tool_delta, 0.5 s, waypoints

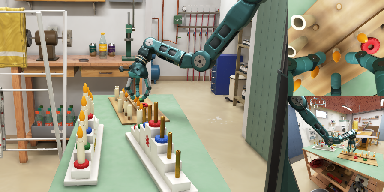R -24 395 1500, 0 100 0, 82 0 57, 38, tips 0 -28 152, 23 13 152, -23 14 153. Base. Camera 479, 0 25 97, 100 -1 0

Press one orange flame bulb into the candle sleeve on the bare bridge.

R500501531500500500485t500508500i495497500m509495500 B500500500
